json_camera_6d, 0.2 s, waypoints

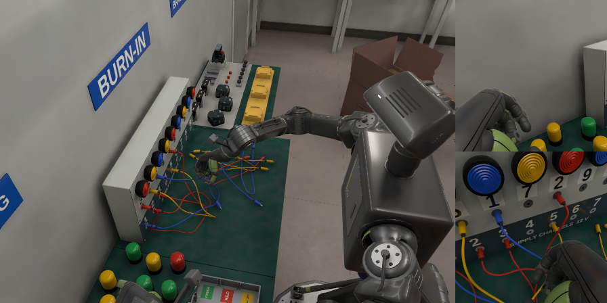R -85 105 1201, -30 94 17, -62 -32 72, 10, tips 18 29 106, 18 65 107, 7 44 74, -10 41 66, -21 39 60. L -198 324 821, -12 25 96, 91 42 1, 10, tips 18 -30 106, 18 -65 108, 6 -44 74, -10 -40 67, -21 -39 59. Base. Camera 1030, 1 -74 -67
{"right": {"position": [-0.085, 0.105, 1.201], "rotation": [-0.726, -0.109, -0.679, -0.621, -0.322, 0.715], "gripper": 0.010, "thumb": [0.018, 0.029, 0.106], "index": [0.018, 0.065, 0.107], "middle": [0.007, 0.044, 0.074], "ring": [-0.010, 0.041, 0.066], "little": [-0.021, 0.039, 0.060]}, "left": {"position": [-0.198, 0.324, 0.821], "rotation": [0.399, -0.873, 0.280, 0.908, 0.418, 0.008], "gripper": 0.010, "thumb": [0.018, -0.030, 0.106], "index": [0.018, -0.065, 0.108], "middle": [0.006, -0.044, 0.074], "ring": [-0.010, -0.040, 0.067], "little": [-0.021, -0.039, 0.059]}, "base": [0.000, 0.000, 0.000]}

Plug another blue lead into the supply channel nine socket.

{"right": {"position": [-0.068, 0.107, 1.208], "rotation": [-0.647, -0.026, -0.762, -0.729, -0.271, 0.629], "gripper": 0.010, "thumb": [0.017, 0.029, 0.106], "index": [0.017, 0.065, 0.107], "middle": [0.007, 0.044, 0.075], "ring": [-0.010, 0.041, 0.065], "little": [-0.021, 0.039, 0.059]}, "left": {"position": [-0.198, 0.324, 0.821], "rotation": [0.399, -0.873, 0.281, 0.909, 0.418, 0.007], "gripper": 0.010, "thumb": [0.018, -0.030, 0.106], "index": [0.018, -0.065, 0.108], "middle": [0.006, -0.044, 0.074], "ring": [-0.010, -0.040, 0.066], "little": [-0.022, -0.039, 0.059]}, "base": [0.000, 0.000, 0.000]}
